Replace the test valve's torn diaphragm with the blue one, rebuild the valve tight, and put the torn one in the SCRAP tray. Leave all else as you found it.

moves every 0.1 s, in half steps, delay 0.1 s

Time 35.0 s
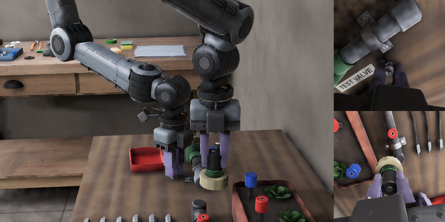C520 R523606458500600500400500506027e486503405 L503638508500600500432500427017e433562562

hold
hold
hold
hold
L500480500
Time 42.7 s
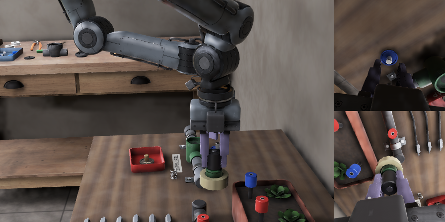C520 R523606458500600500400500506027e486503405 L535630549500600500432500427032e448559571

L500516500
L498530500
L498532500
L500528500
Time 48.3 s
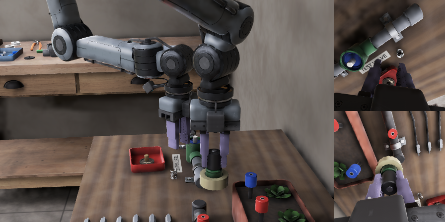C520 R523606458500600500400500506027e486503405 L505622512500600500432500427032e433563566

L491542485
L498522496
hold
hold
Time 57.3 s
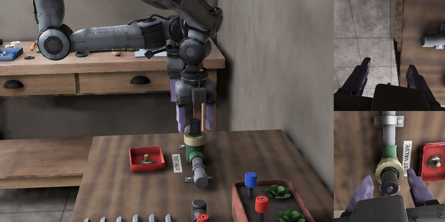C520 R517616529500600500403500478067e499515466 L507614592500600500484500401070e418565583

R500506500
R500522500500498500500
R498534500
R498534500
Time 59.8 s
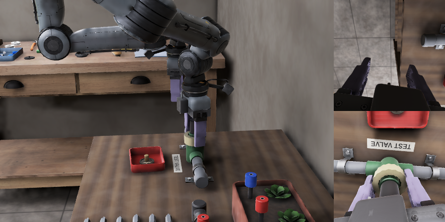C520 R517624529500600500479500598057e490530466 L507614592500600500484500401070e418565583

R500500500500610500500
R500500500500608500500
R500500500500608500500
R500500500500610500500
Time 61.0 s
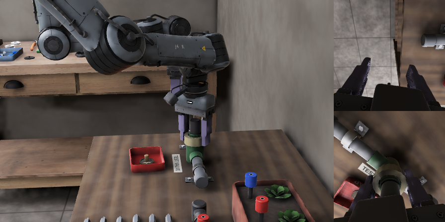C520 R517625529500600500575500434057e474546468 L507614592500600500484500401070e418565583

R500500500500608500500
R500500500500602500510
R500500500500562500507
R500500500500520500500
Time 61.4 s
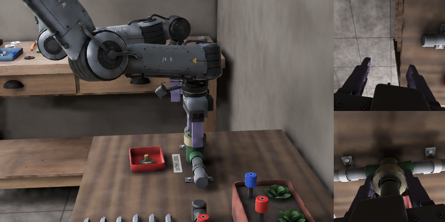C520 R517625529500600500504500400057e465552470 L507614592500600500484500401070e418565583

hold
R498500500500492500500
R498500500500452500500
R500500500500412500500
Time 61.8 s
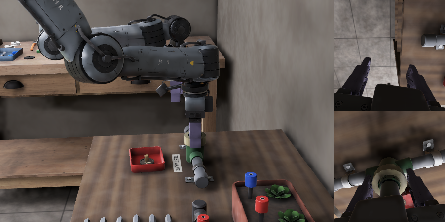C520 R517625529500600500497500400064e464553471 L507614592500600500484500401070e418565583

R502498500500394502500
R502500500500392502500
R500500500500392500500
R500500500500392500500
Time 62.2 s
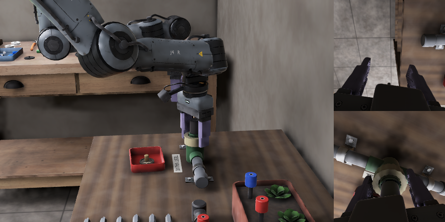C520 R517625529500600500565500424064e472547468 L507614592500600500484500401070e418565583

R500500500500392502500
R500500500500392502500
R500498500500392500500
R500500500500390500500
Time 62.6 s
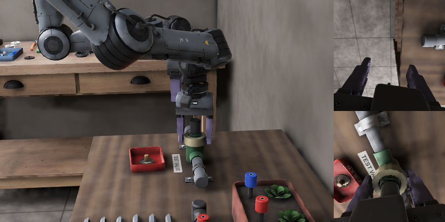C520 R517625529500600500600500497064e480542467 L507614592500600500484500401070e418565583

R500500500500392500500
R500500500500392500500
R500498500500392500500
R500498500500392500500
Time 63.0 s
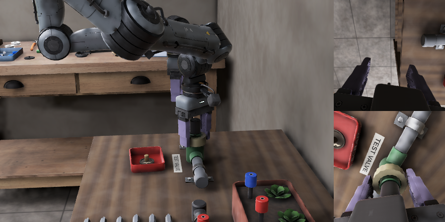C520 R517625529500600500569500572064e485537466 L507614592500600500484500401070e418565583

R500500500500392500500
R500500502500392502500
R500500500500390502500
R500500502500390500500
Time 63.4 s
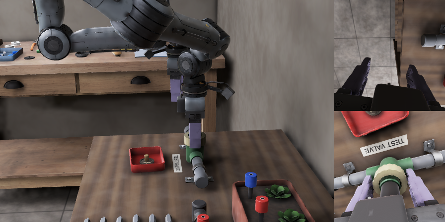C520 R517625529500600500494500600064e489531466 L507614591500600500484500401070e418565583

R500500500500392500500
R500498500502392500500
R500498500502392500500
R500500500500392500500
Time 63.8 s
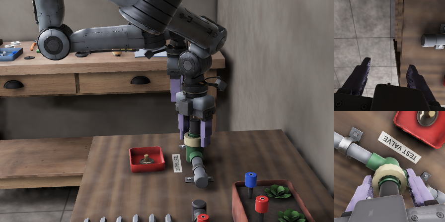C520 R517625529500600500422500562064e493525467 L507614592500600500484500401070e418565583

R500500502500390500500
R500500500500398500483
R500500498500438500500
hold
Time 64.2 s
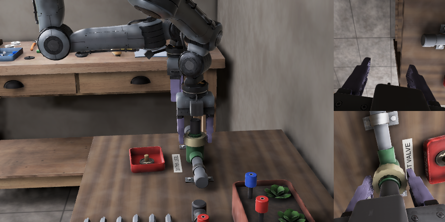C520 R517625529500600500401500486064e497519469 L507614592500600500484500401070e418565583

R500500502500498500500
hold
hold
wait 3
R500500500500546500500
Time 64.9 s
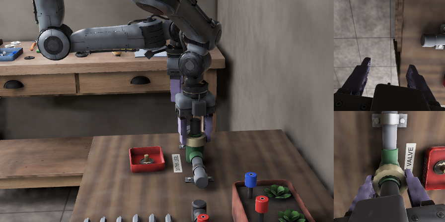C520 R517625529500600500403500477057e497518469 L507614591500600500484500401070e418565583

R500500502500594500500
R500500502500608500500
R500500502500610500500
R500500502500610500500
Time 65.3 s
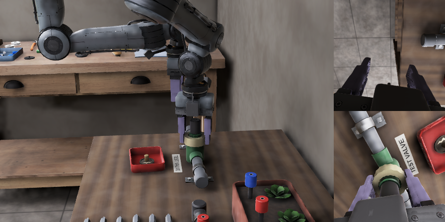C520 R517625529500600500405500531057e495522468 L507614591500600500484500401070e418565583

R500500500500610500500
R500500500500608500500
R500500500500608500500
R500500500500610500500
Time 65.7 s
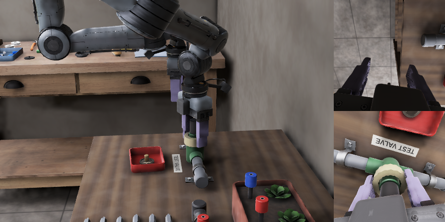C520 R517625529500600500459500591057e491528466 L507614592500600500484500401070e418565583

R500500500500610500500
R502500500500608500500
R502500500500608500500
R500500500500610500500
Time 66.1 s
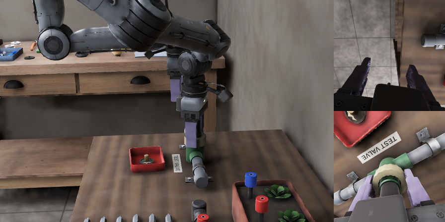C520 R517625529500600500540500592057e487534466 L507614592500600500484500401070e418565583

R500500500500610500500
R500500500500608500500e472530502
R500500498500608500500
R500500498500608500500
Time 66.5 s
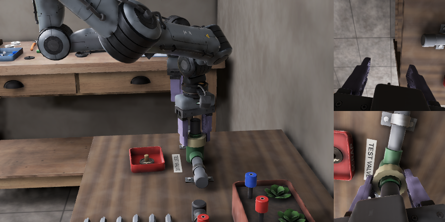C520 R517625530500600500595500531057e482540466 L507614592500600500484500401070e418565583

R500500498500610500500
R500500498500608500500
R500500498500608500500
R500500498500608500500
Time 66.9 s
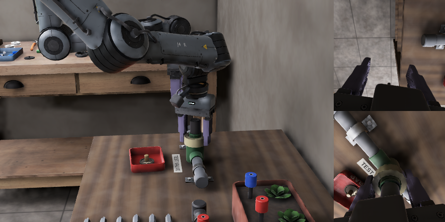C520 R517625530500600500587500451057e476545468 L507614592500600500484500401070e418565583

R498500500500608500500
R498500500500610500500
R498500500500602500510
R498500498500562500507
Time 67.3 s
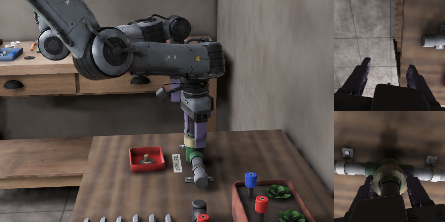C520 R517625529500600500522500403057e467551470 L507614592500600500484500401070e418565583

R498500500500522500500
hold
R498500500500490500500
R500500500500452500500
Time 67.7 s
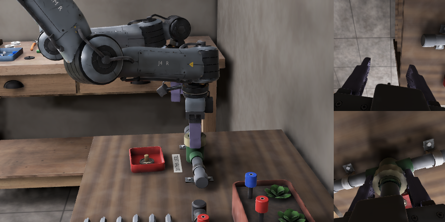C520 R517625529500600500494500400064e464553471 L507614592500600500484500401070e418565583

R502500502500412500500
R502498502500394500500
R500498500500390500500
R500500500500392500500
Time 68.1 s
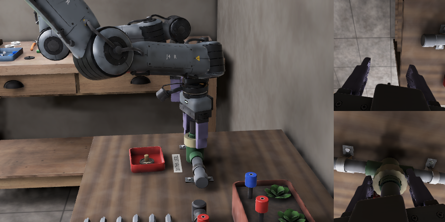C520 R517625529500600500548500412064e470549469 L507614592500600500484500401070e418565583

R500500500500392500500
R500500500500392502500
R500500500500392502500
R500500500500392500500
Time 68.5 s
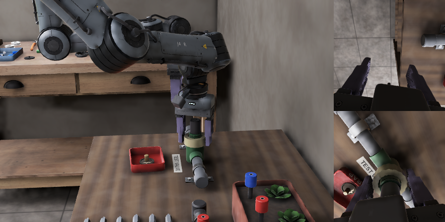C520 R517625529500600500597500476064e478544467 L507614592500600500484500401070e418565583

R500500500500392500500
R500498500500392500500
R500498500500392500500
R500500500500392500500
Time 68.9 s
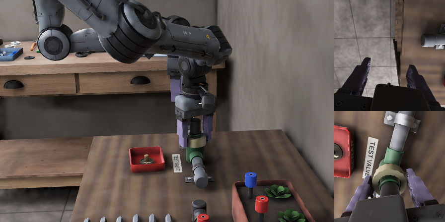C520 R517625529500600500583500556064e484538466 L507614592500600500484500401070e418565583

R500500500500392500500
R500500500500390500500
R500500500500390500500
R500500500500392500500
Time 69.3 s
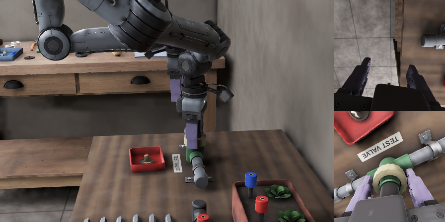C520 R517625529500600500514500599064e488533466 L507614592500600500484500401070e418565583

R500498502500392502500
R500498502500392502500
R500500500500392500500
R500500500500392500500
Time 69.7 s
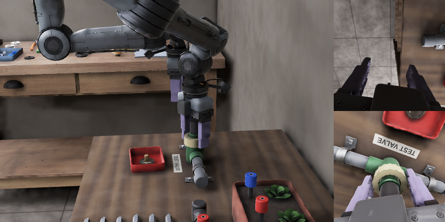C520 R517625529500600500436500577064e492527467 L507614592500600500484500401070e418565583

R500500500500392500500
R500498500500390500500
R500500500500398500483
R500500500500438500500
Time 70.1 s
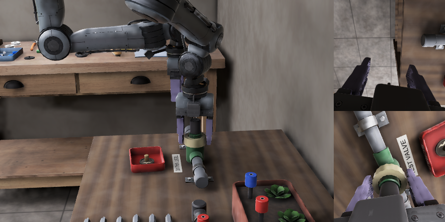C520 R517625529500600500400500504064e496520469 L507614592500600500484500401070e418565583

hold
hold
hold
hold
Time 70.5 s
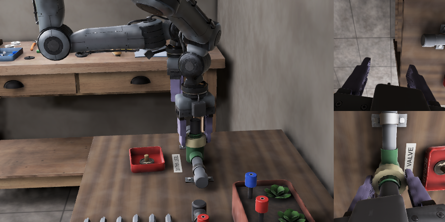C520 R517625529500600500403500477057e497518470 L507614592500600500484500401070e418565583

hold
hold
R500500500500546500500
R500500500500592500500
R500500500502608500500
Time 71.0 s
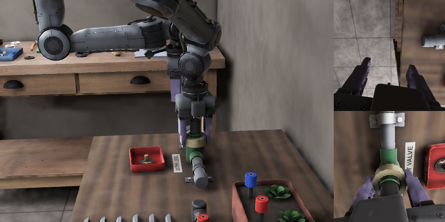C520 R517625529500600500400500491056e497519469 L507614592500600500484500401070e418565583

R500500500502610500500
R500500500500610500500
R500500500500608500500
R500500500502608500500
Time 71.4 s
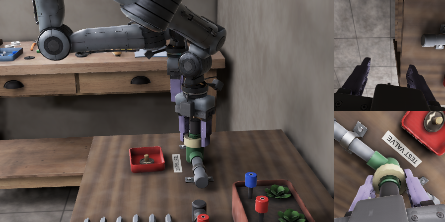C520 R517625529500600500426500568056e493526467 L507614592500600500484500401070e418565583

R500500500500610500500
R500500500500608500500
R500500500500608500500
R500500500500610500500
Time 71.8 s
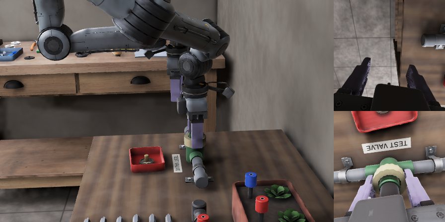C520 R517626529500600500500500600056e489532466 L507614592500600500484500401070e418565583

R500500500500610500500
R500500500500608500500
R500500500500608500500
R500500500500610500500
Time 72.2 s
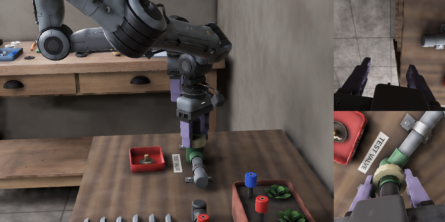C520 R517626529500600500574500567056e485537466 L507614592500600500484500401070e418565583

R500500500500610500500
R500500500500608500500
R500500500500608500500
R500500500500608500500
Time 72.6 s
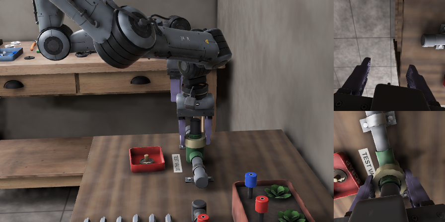C520 R517626529500600500600500490056e479542467 L507614592500600500484500401070e418565583

R500500500500608500500e461528509
R500500500500610500500
R500500500500608500500
R500500500500608500500
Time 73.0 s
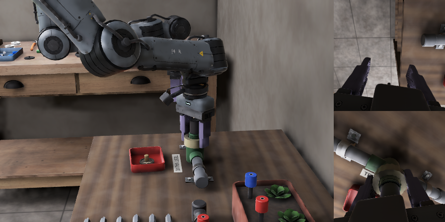C520 R517626529500600500560500420056e471548468 L507614592500600500484500401070e418565583

R500500500500602500510
R500500500500564500508
hold
hold
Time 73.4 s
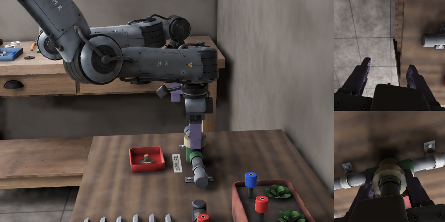C520 R517626529500600500495500400056e463553470 L507614592500600500484500401070e418565583

R500500500500492500500
R500500500500452500500
R500500500500412500500
R502500500500394500500
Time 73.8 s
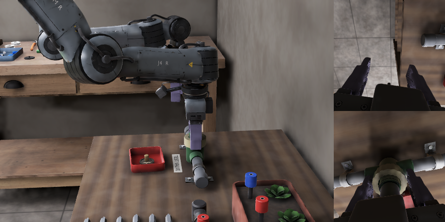C520 R517626529500600500509500400064e465552470 L507614592500600500484500401070e418565583

R500500500500392500500
R498500500500392500500
R500500500500392502500
R502500498500392502500
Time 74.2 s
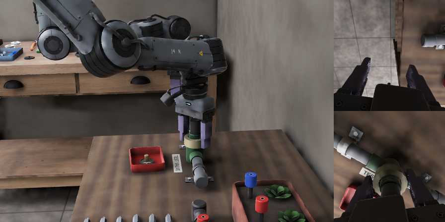C520 R517626530501600500579500439064e473547467 L507614592500600500484500401070e418565583

R500498500500392500500
R498500500500392500500
R500500500500392500500
R502498500500392500500
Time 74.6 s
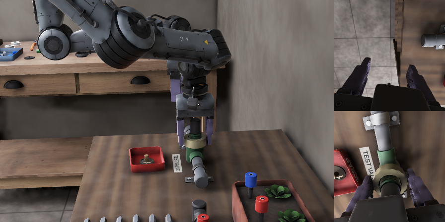C520 R517626529500600500598500517064e480541466 L507614592500600500484500401070e418565583

R500498502500390500500
R500500502500390500500
R500500500500392500500
R500500500500392500500
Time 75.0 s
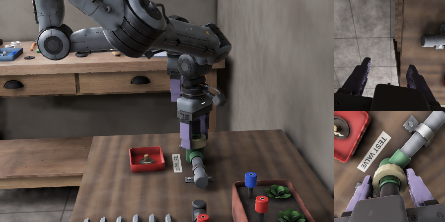C520 R517626529500600500553500585064e486535466 L507614592500600500484500401070e418565583

R500500500500392500500
R500498500500392500500
R500498500500392500500
R500500500500392500500
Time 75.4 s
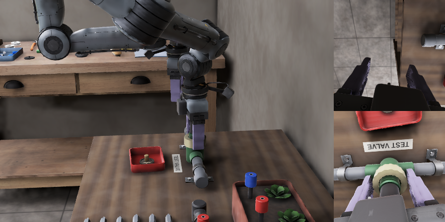C520 R517626529500600500473500596064e490530466 L507614592500600500484500401070e418565583

R500500502500390502500
R500500502500390502500
R500500500500392500500
R500500498500392500500
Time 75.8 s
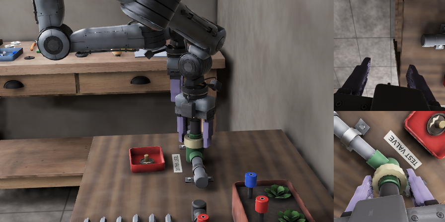C520 R517626530500600500410500544064e494524468 L507614592500600500484500401070e418565583

R500500500500400500483
R500498502502438500500
hold
R500500498500498500500
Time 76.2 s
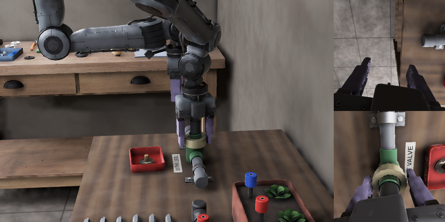C520 R517626530500600500402500478064e497518470 L507614592500600500484500401070e418565583

hold
hold
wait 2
R500500498500546500500
R500502498500592500500
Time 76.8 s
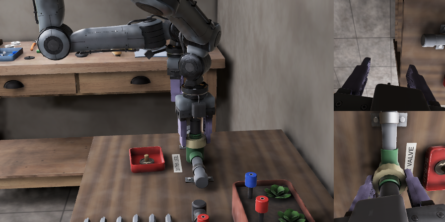C520 R517626530500600500402500482057e497518470 L507614592500600500484500401070e418565583

R500502498500608500500
R500502500500610500500
R500502500500610502500
R500502500500610500500
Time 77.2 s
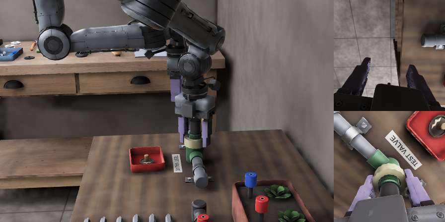C520 R517626529500600500419500559057e494524468 L507614592500600500484500401070e418565583

R500502500500610500500
R498502500500610500500
R498502500500610500500
R498502500500610500500
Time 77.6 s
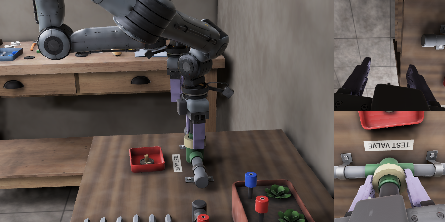C520 R517626529500600500490500600057e490530466 L507614592500600500484500401070e418565583

R498502500500610500500
R498502500502610500500
R498502500502610500500
R498502500502608500500
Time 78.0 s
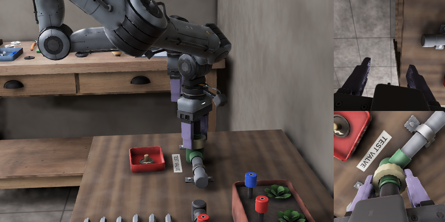C520 R517626529500600499568500574057e486536466 L507614592500600500484500401070e418565583

R500502500502608500500
R500502500502610500500
R500502500500610500500
R500502500500606500500
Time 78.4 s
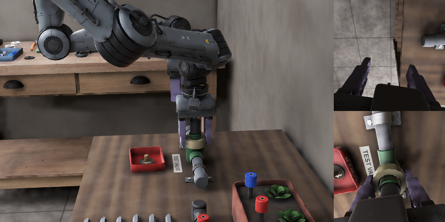C520 R517626529500600500600500500057e480541467 L507614592500600500484500401070e418565583

R500502500500590500500
R500500500500574500500
R500500500500568500500
R500500500500568500500
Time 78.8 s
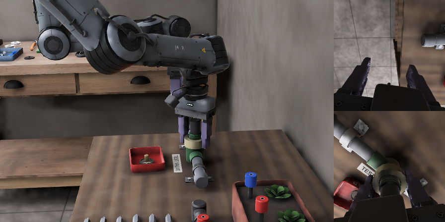C520 R517626529500600500580500440057e475546468 L507614592500600500484500401070e418565583

R500500502500572500500
R502500502500566500500
R502500500500542500500
hold
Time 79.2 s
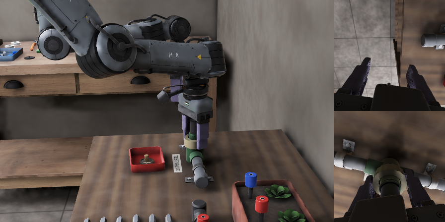C520 R517626529500600500547500412058e470549469 L507614592500600500484500401070e418565583

hold
hold
R500500500500508498515
hold
Re478514504
